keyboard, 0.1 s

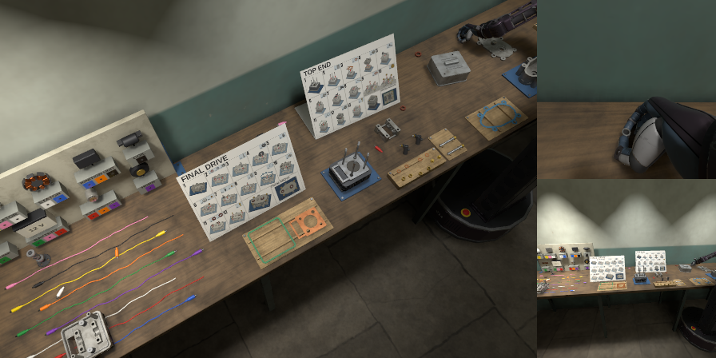R 832 1404 1493, -50 87 0, 0 0 100, 2, tips 15 27 90, 15 48 91, 6 36 57, -8 34 51, -17 33 47. Base. Camera 1407, -5 88 48, 100 5 0

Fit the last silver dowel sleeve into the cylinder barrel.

> x2 ring 0 0 -2 little 0 1 -1
